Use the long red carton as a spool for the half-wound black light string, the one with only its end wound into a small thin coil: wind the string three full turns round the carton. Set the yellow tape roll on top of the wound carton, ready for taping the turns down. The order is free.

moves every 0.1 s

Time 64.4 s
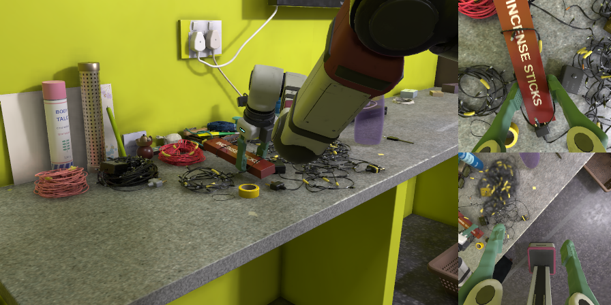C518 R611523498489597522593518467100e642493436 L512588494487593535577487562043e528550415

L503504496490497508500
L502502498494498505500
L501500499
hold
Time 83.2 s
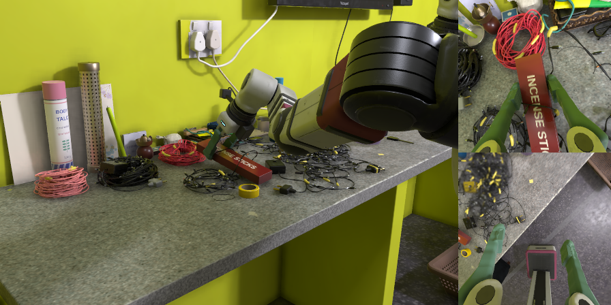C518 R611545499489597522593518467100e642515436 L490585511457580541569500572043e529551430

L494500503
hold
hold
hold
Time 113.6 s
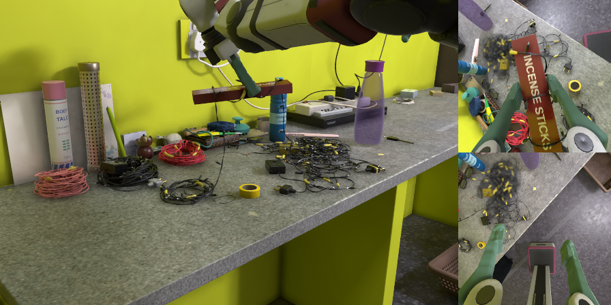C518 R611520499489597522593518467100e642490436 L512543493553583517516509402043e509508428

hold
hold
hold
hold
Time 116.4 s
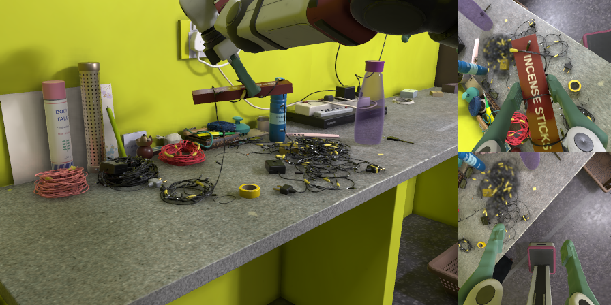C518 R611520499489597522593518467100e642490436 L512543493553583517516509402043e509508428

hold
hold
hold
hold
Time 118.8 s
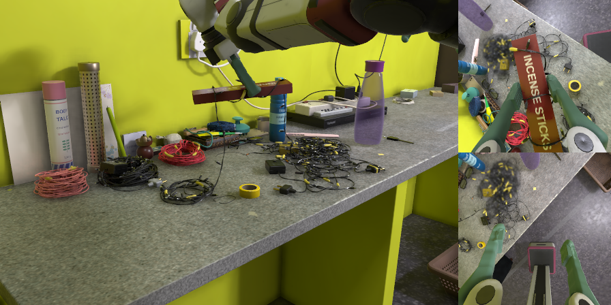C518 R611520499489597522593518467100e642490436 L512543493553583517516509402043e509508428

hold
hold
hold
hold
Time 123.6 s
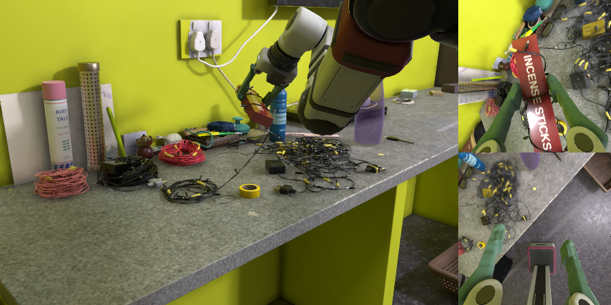C518 R611520499489597522593518467100e642490436 L512551502457575550590539519043e538540422

L495507500505493489500
L494509501505492487500
L494510501506492486500
L494510500507491485500
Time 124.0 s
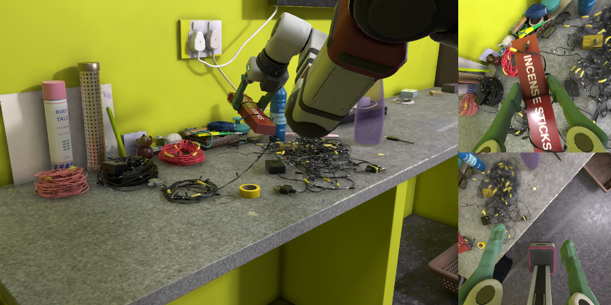C518 R611520499489597522593518467100e642490436 L509556503466578553593518533043e533541421

L494509500506491485500
L494509501506491485500
L494510500507491485500
L494510499508492486500
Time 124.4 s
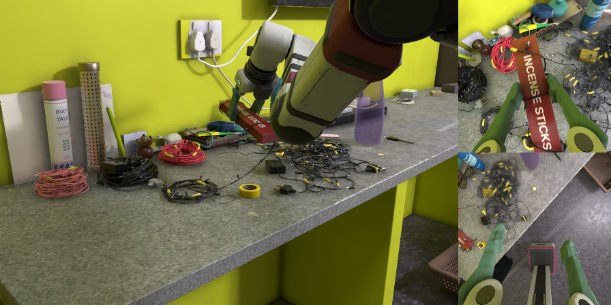C518 R611520499489597522593518467100e642490436 L507560503477579557588493546043e527543418

L495510497508492487500
L496510495509492487500
L496511494511492487500
L497511493511492488500
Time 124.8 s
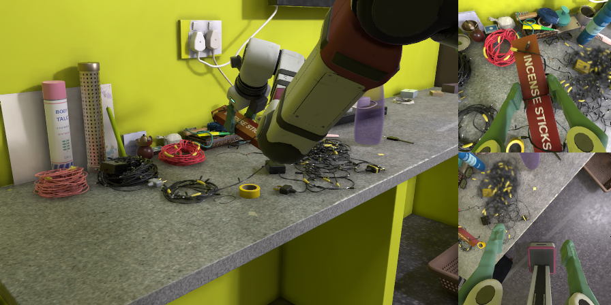C518 R611520499489597522593518467100e642490436 L505565501484573566578468554043e521548410

L497511493511492488500
L497512493511492488500
L497511492512492488500
L498510493511492489500
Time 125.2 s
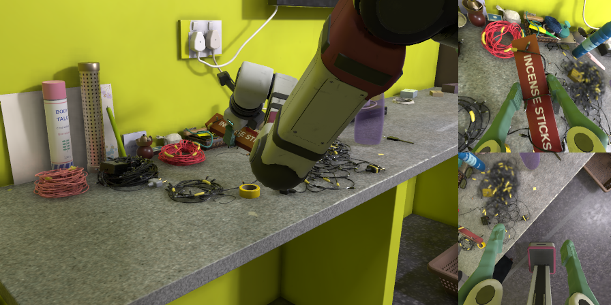C518 R611520499489597522593518467100e642490436 L504570498488563576563446555043e518555400

L498509494509493491500
L498507495507495493500
L499505496505496495500
L499503498503498497500
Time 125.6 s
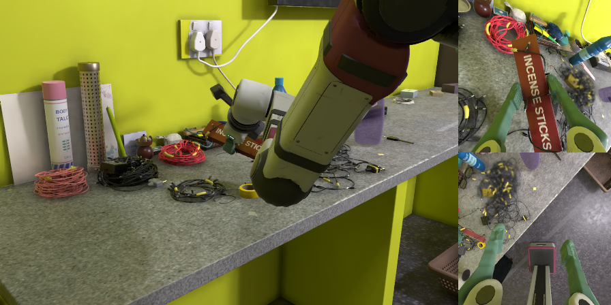C518 R611520499489597522593518467100e642490436 L503573496488557581553435554043e518558393

L500501499
hold
hold
L500502500497499501500
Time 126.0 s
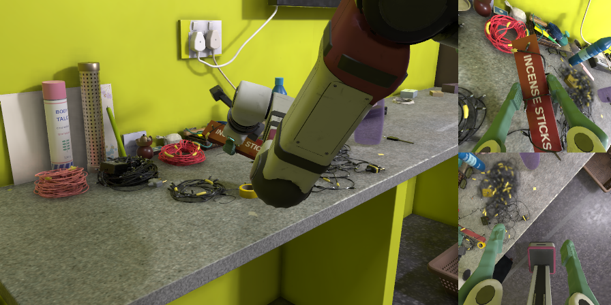C518 R611520499489597522593518467100e642490436 L503574496488557581553435554043e518559393

L500504500494498502500
L500508500490497503500
L500510501487496504500
L500512501485495504500
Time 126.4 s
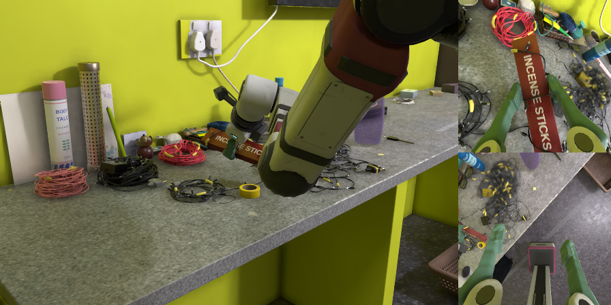C518 R611520498489597522593518467100e642490436 L503578496481569570553447566043e521557398

L500512500484495504500
L500513500483495505500
L500513500483495506500
L501512499483495506500
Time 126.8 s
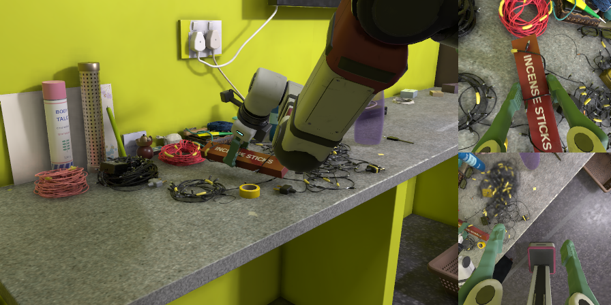C518 R611520499489597522593518467100e642490436 L503584497471583549551470581043e527551409

L502511499484496505500
L502511499485496505500
L502510499486497506500
L502508499488498505500
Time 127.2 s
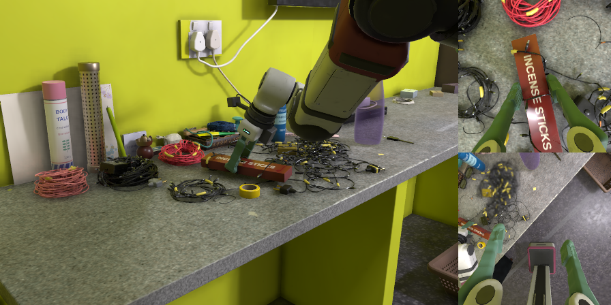C518 R611520499489597522593518467100e642490436 L504589496463589527548493587043e534542420

L502507499492498504500
L501505499496498503500
L500503499
L500502499500500501500
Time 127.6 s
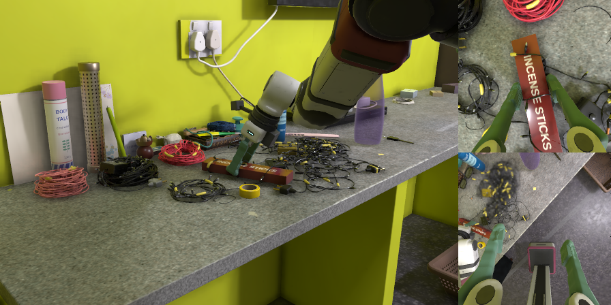C518 R611520498489597522593518467100e642490436 L504590496459589521546500589043e538537425

hold
hold
L500502500
hold
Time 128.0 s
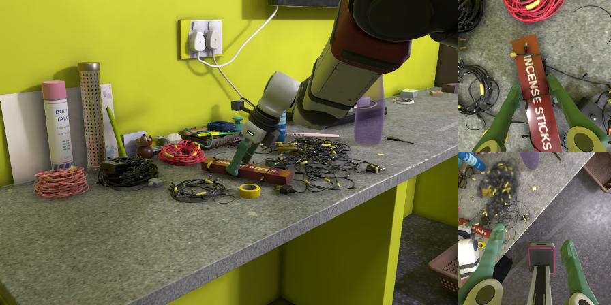C518 R611520498489597522593518467100e642490436 L504591496458588521546500589043e538537425

hold
hold
L500500500
hold
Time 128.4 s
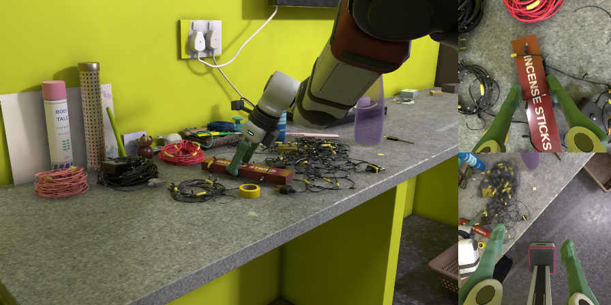C518 R611520498489597522593518467100e642490436 L504590496459588521546500589043e538537425

hold
hold
L500500500
hold
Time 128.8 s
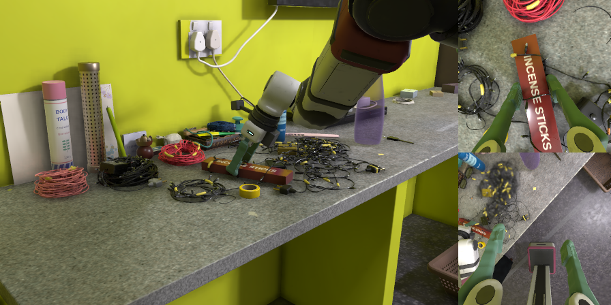C518 R611520498489597522593518467100e642490436 L504590496459588521546500589043e538537425

hold
hold
L500500500500500500510
L500500500500500500508
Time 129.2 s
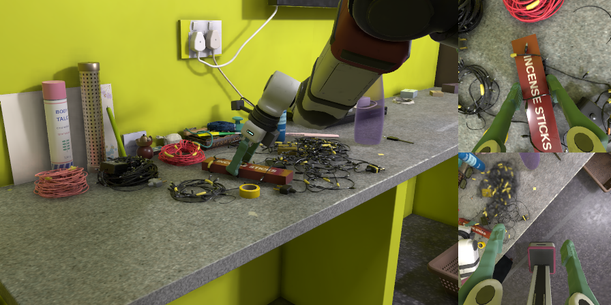C518 R611520498489597522593518467100e642490436 L504590496459589521547500588043e538537425

hold
hold
hold
hold
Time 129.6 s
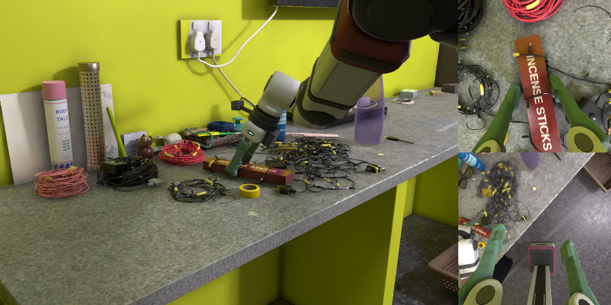C518 R611520499489597522593518467100e642490436 L504590496459589521547500589051e538537425

hold
hold
L499499500
L497497501
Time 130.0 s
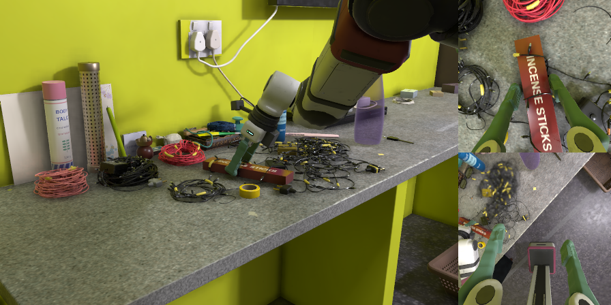C518 R611520498489597522593518467100e642490436 L504590496459588521547500589051e538537425

L496493502
L497488502
L497484501
L498482500
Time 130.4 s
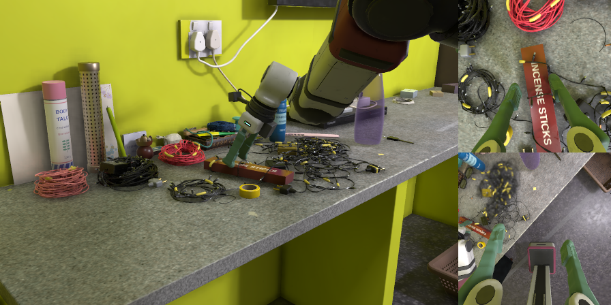C518 R611520499489597522593518467100e642490436 L502585497459588521547500589051e536536425

L499483500
L499485500
L499488500
L500492500
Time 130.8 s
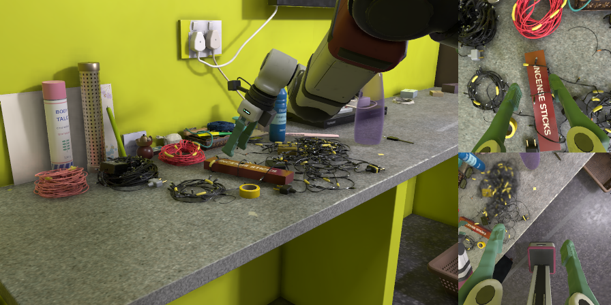C518 R611520498489597522593518467100e642490436 L502578497459588521547500588051e535535426

hold
hold
L500500498500500500511
L502500492499501499500
